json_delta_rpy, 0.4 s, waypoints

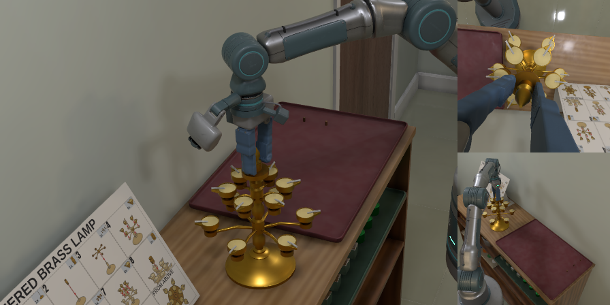R 644 259 1124, 0 0 -100, 55 83 0, 34. Base. Camera 515 1593 1961, 11 -85 -51, -99 -9 -6

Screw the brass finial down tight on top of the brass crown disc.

{"arm": {"position": {"x": -14.1, "y": 1.5, "z": 0.7}, "rotation": {"roll": 0.0, "pitch": -0.4, "yaw": 56.4}}, "base": {"forward": 0.4, "left": 0.9, "turn_left": 0.0}}
